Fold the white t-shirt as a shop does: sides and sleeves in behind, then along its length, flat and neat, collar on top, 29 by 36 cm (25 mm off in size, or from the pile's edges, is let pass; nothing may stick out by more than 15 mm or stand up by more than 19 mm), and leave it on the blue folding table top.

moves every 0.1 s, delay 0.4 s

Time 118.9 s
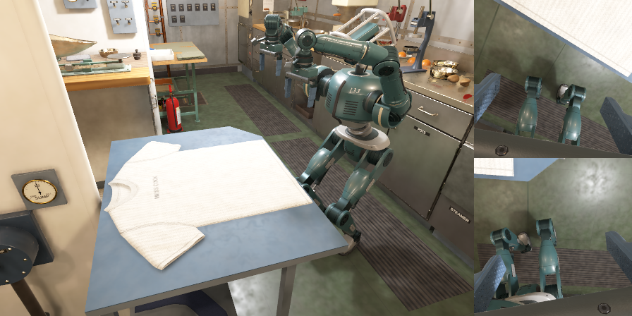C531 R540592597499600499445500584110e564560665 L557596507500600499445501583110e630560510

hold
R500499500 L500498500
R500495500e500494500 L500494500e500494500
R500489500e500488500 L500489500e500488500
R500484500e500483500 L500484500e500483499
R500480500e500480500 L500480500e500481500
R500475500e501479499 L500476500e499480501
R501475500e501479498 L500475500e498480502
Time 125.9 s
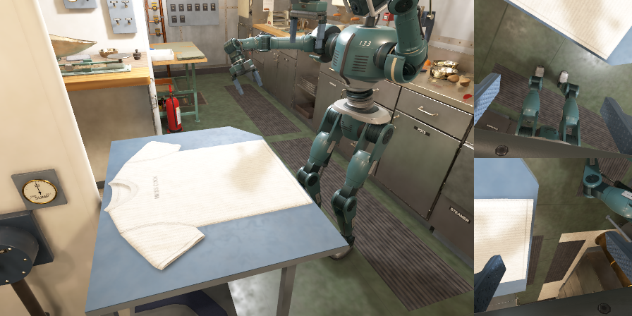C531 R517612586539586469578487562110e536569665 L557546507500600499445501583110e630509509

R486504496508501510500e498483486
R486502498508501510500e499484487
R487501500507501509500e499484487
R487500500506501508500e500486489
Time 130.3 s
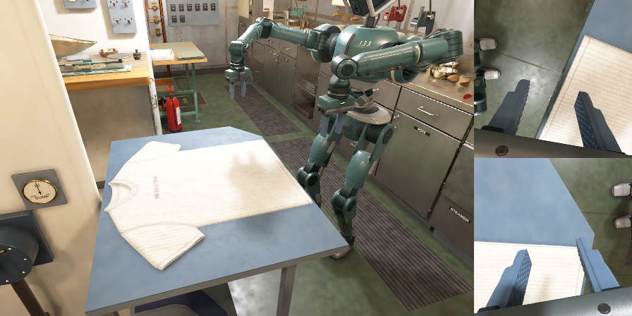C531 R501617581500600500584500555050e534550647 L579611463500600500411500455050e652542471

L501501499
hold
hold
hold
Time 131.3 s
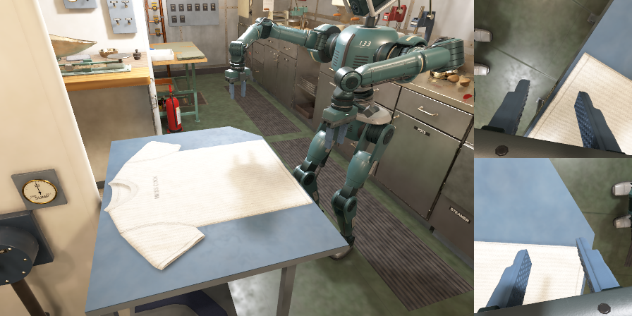C531 R501617581500600500584500555050e533550647 L581617459500600500417500445050e654546470

B502484512
B502482514
B502480515
B502478516
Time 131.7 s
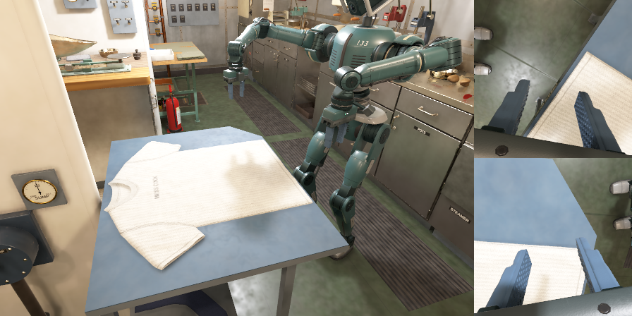C531 R499617581500600500582500557050e529550648 L581617461500600500418500443050e654546474

B502476518
B502475519
B503473520
B503471522
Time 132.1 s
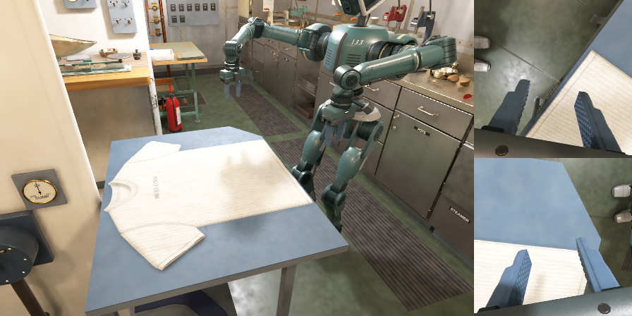C531 R494617581500600500580500560050e521550650 L582617465500600500420500440050e654546481

B503469523
B504468524
B504467525
B504465526
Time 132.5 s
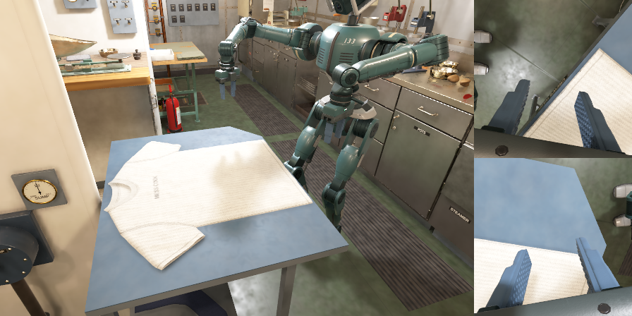C531 R488617580500600500576500565050e510550651 L582617470500600500424500435050e653546491

B504464526
B504464527
B504463528
B504462528
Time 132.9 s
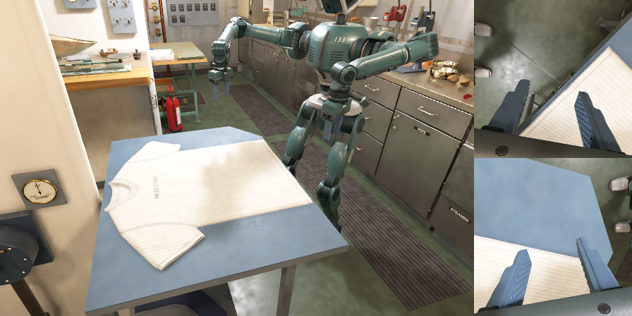C531 R480617579500600500571500571050e497550651 L583617476500600500429500429050e652546503

B504462528
B504462529
B504461530
B504461530
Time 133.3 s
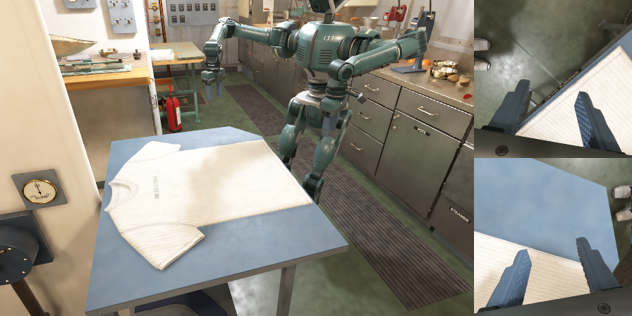C531 R472617577500600500564500577050e482550650 L583617484500600500436500423050e649546516

B504460529
B504461528
B505461529
B505462529
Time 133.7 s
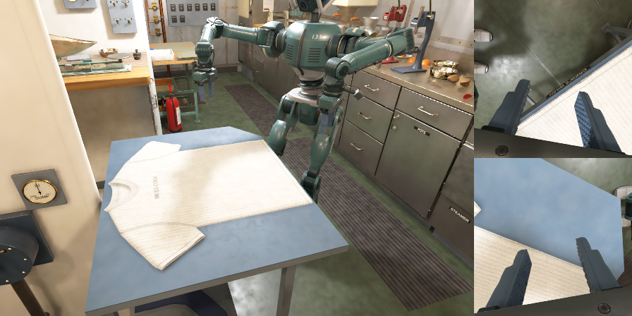C531 R463617574500600500557500582050e466550648 L582617491500600500443500418050e645546530

B504462528
B504463527
B504464527
B504466526
